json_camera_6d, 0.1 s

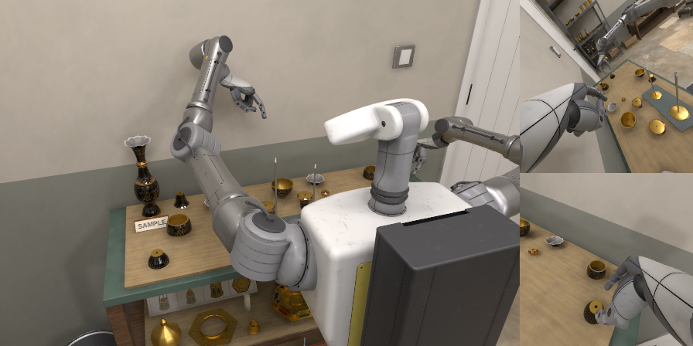R 564 -17 1488, -28 90 32, -44 -42 79, 26, tips 14 21 134, 16 80 136, 7 47 80, -11 43 72. L -55 -188 1303, 2 88 48, -97 13 -19, 0, tips 27 -85 102, 31 -118 131, 6 -43 71, -11 -41 63. Base. Camera 1593, -3 -88 -48
{"right": {"position": [0.564, -0.017, 1.488], "rotation": [-0.851, -0.084, -0.519, -0.442, -0.419, 0.793], "gripper": 0.026, "thumb": [0.014, 0.021, 0.134], "index": [0.016, 0.080, 0.136], "middle": [0.007, 0.047, 0.080], "ring": [-0.011, 0.043, 0.072]}, "left": {"position": [-0.055, -0.188, 1.303], "rotation": [0.226, 0.466, -0.855, -0.974, 0.129, -0.187], "gripper": 0.000, "thumb": [0.027, -0.085, 0.102], "index": [0.031, -0.118, 0.131], "middle": [0.006, -0.043, 0.071], "ring": [-0.011, -0.041, 0.063]}, "base": [0.000, 0.000, 0.000]}

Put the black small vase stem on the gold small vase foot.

{"right": {"position": [0.572, -0.007, 1.497], "rotation": [-0.852, -0.080, -0.517, -0.442, -0.419, 0.793], "gripper": 0.040, "thumb": [0.013, 0.011, 0.134], "index": [0.016, 0.090, 0.136], "middle": [0.007, 0.047, 0.080], "ring": [-0.011, 0.043, 0.072]}, "left": {"position": [-0.055, -0.188, 1.303], "rotation": [0.226, 0.465, -0.856, -0.974, 0.130, -0.187], "gripper": 0.000, "thumb": [0.028, -0.086, 0.102], "index": [0.032, -0.119, 0.131], "middle": [0.006, -0.043, 0.069], "ring": [-0.011, -0.041, 0.063]}, "base": [0.000, 0.000, 0.000]}
